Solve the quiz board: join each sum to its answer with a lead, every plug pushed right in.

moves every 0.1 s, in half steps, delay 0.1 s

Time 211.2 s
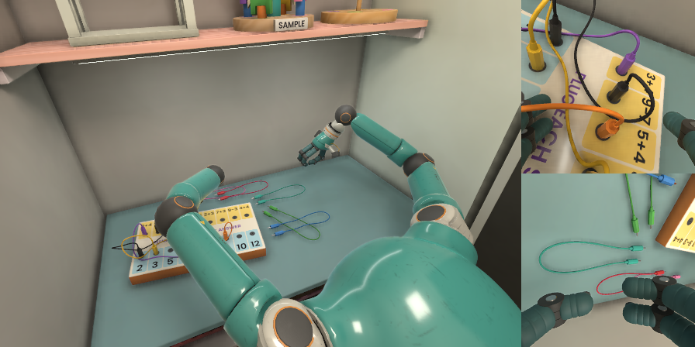C533 R537638474446584506430459441022t500480629i512519631m488519631e628626443 L414660424429569485455473585104t500561646i512440647m488440647e449601361

L500500500503500488500
L500498500503500488500
L498500499502500489500
L498500499503500488500
L497500501502500485500
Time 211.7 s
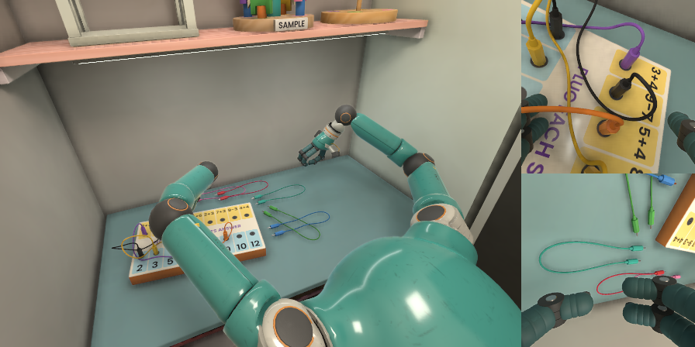C533 R537638474446584506430459441022t500480629i512519631m488519631e628626443 L414660424437577487453476585108t500563645i512438647m488438647e446601359

L497498501501500487500
L500498500502500489500
L508488503
L514478504499500497500
L520470506
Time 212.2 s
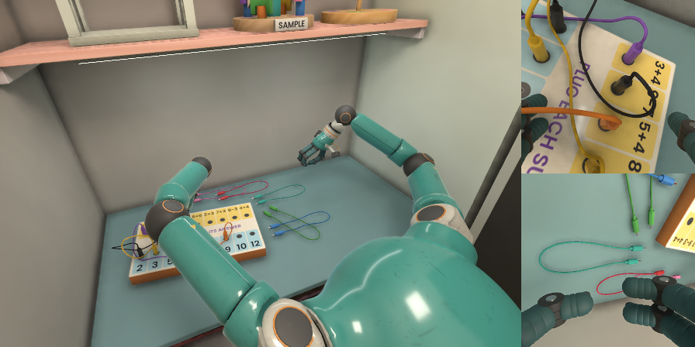C533 R537638474446584506430459441022t500480629i512519631m488519631e628626443 L415659424445582488450479584108t500563645i512438647m488438647e445601357

L523462508
L526452514
L529444518e530470517
L526442526
L521444530
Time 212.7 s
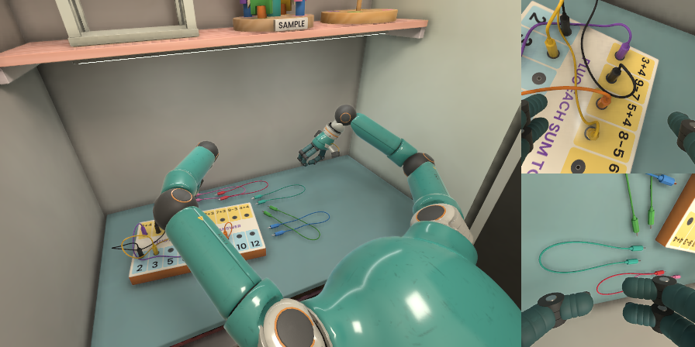C533 R537638474446584506430460441022t500480629i512519631m488519631e628626443 L422646428445583488450479584108t500563645i512438647m488438647e450595360

L515456529
L508470521
L502484511
hold
hold
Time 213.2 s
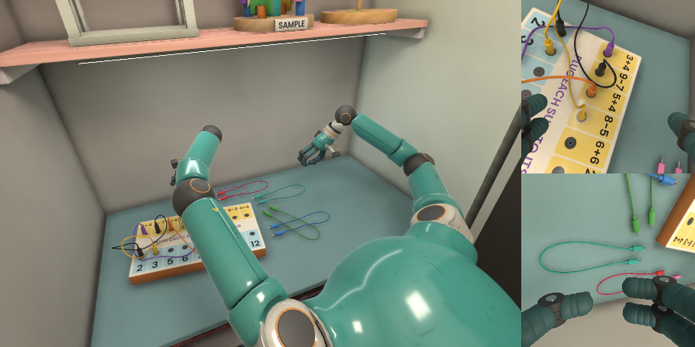C533 R537638474446584506430460441022t500480629i512519631m488519631e628626443 L425637433445583488450479584108t500563645i512438647m488438647e458593366

hold
R513486509500500493500 L510500504509492501500t500489500i500508500m500508500
R532474520498500485500 L521500508518482502500t500485500i500512500m500512500
R562472540497500475500 L539502513530468505500t500488500i500512500m500512500
R589478557495500466500e489454502 L559504519542456505500i500512499m500512500
R601486565495500463500e491440499 L571502522546452503500i500512494m500512494e512490503
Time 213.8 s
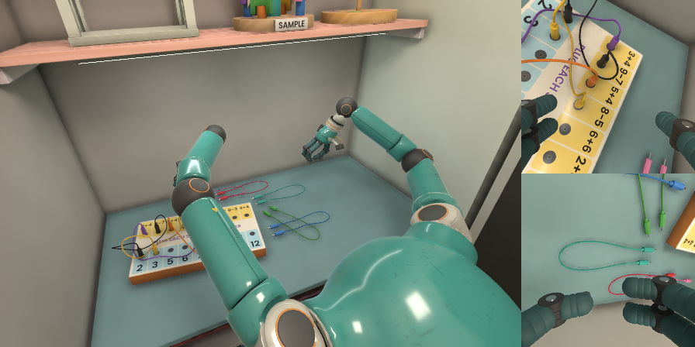C533 R544634479456590505426467442022t500480629i512519631m488519631e625621444 L429637435445583491440468573085t500550646i512449647m488448647e458592366

R605496567496500462500e493432496 L578504523547450501500t500497500i500512489m500512490e517490506
R605506567496500462500e488440497 L581504526548450500500t500494497i500513486m500513485e522494514
R599516563496500462500e477460499 L581510526546450499500t500492493i500511490m500511489e525500516
R571522548498500470500e477482502 L581510526546450499500t500491490i500510494m500510494e529500518
R539526527500500478500 L581512526545450496500t500488487i500509498m500510498e530504519
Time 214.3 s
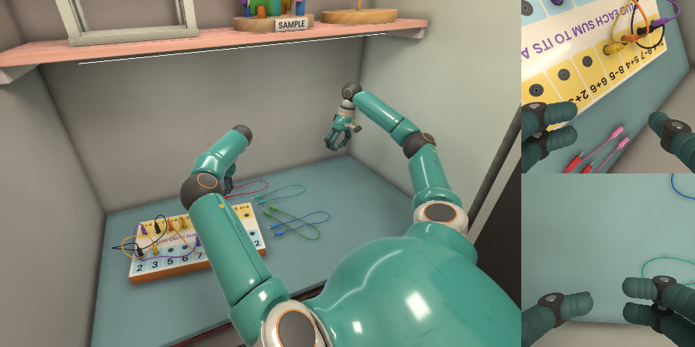C533 R573635497490600500419492442022t500480629i512519631m488519631e622606443 L450639442445584503418446519057t500543643i512469633m488469632e464591369

R516518512 L583514527546450494500t500489490i500506499m500506499e533506519
R505506503 L583518527548450492500t500492494i500505500m500505500e535508520
R500502500 L585518526546450491500t500495498i500505500m500504500e539510520
L582520524544450490500t500495500e541514521
L581526526545450489500t500495500i500502500e542516520
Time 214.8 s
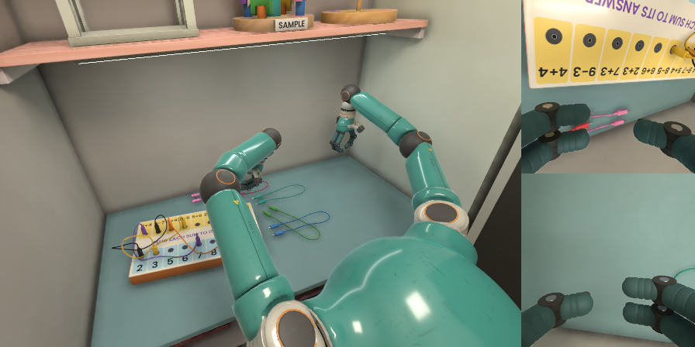C533 R579638501500600500418500442022t500480629i512519631m488519631e620606444 L473643449446583513421456458033t500528629i512479631m488479631e473593374

L581532526546450487500e545516519
L577536525545452486500t500493498i500504498m500504498e541522517
L575544524546452484500t500499500i500501500m500501500
L570560521547450482500t500496498i500504498m500505498
L559570519542454482500t500499501i500498501m500499501
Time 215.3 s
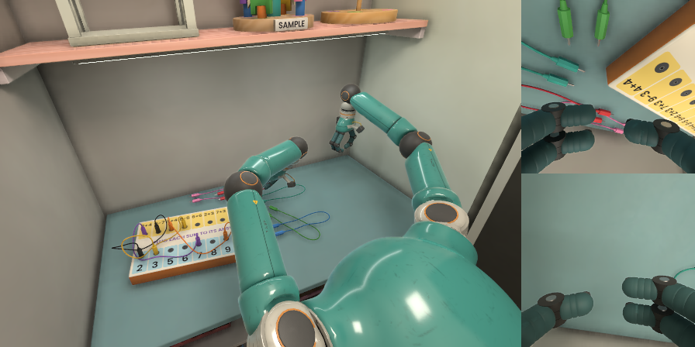C533 R579638501500600500418500442022t500480629i512519631m488519631e620606444 L495652457448582524449492414021t500521628i512483630m488482630e486599380

L537566512529470488500t500499501
L518552505513486494500
L506528502
hold
hold
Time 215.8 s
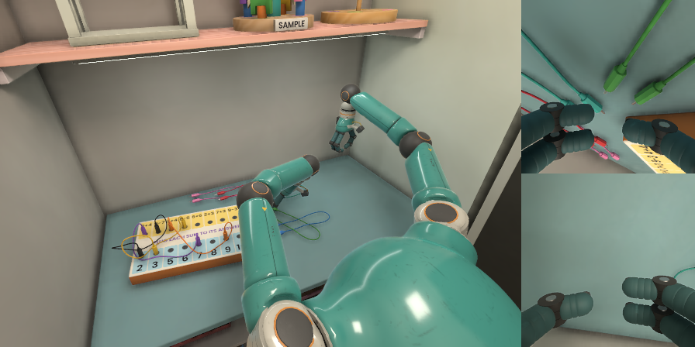C533 R579638501500600500418500442022t500480629i512519631m488519631e620606444 L505667460449581529471516406022t500520629i512481630m488482630e491608383

hold
hold
hold
L500498500
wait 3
L500512500
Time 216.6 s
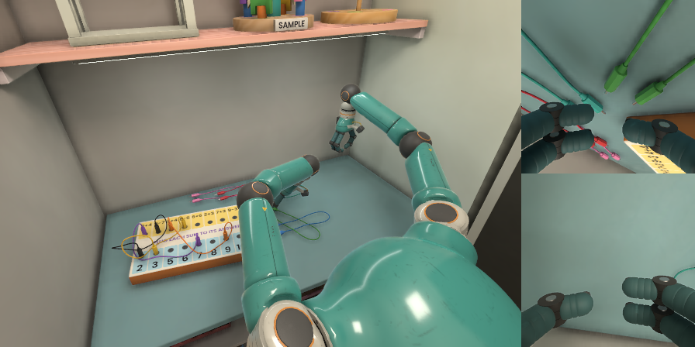C533 R579638501500600500418500442022t500480629i512519631m488519631e620606444 L504667460449581529471516406022t500520629i512481631m488481631e491608383

L500524500498500503500
L500534500494502506500
L500538500492504505500e518516505
L502536501493504503500e517516504
L500528500
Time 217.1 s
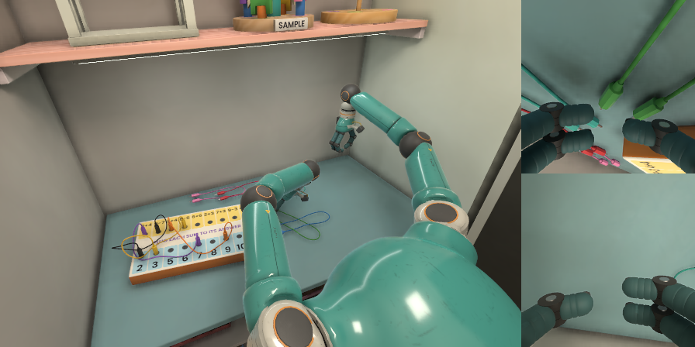C533 R579638501500600500418500442022t500480629i512519631m488519631e620606444 L504673460447580527469512406022t500520629i512481631m488481631e494612384

L501524498499502502500
L500520500
L500512500500500500500
hold
hold
